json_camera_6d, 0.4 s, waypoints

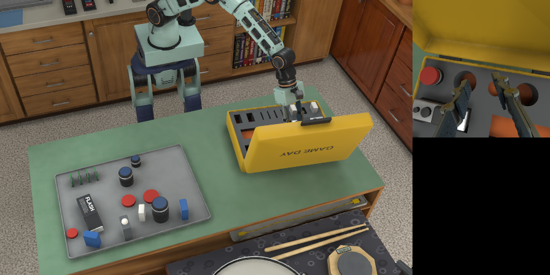R 337 -30 1739, 24 87 43, -81 42 -41, 43. Base. Camera 2294, 2 -67 -74
{"arm": {"position": [0.337, -0.030, 1.739], "rotation": [0.533, 0.248, -0.809, -0.812, 0.420, -0.406], "gripper": 0.043}, "base": [0.000, 0.000, 0.000]}

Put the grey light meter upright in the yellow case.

{"arm": {"position": [0.194, -0.010, 1.712], "rotation": [0.464, 0.267, -0.845, -0.862, 0.355, -0.361], "gripper": 0.043}, "base": [0.000, 0.000, 0.000]}
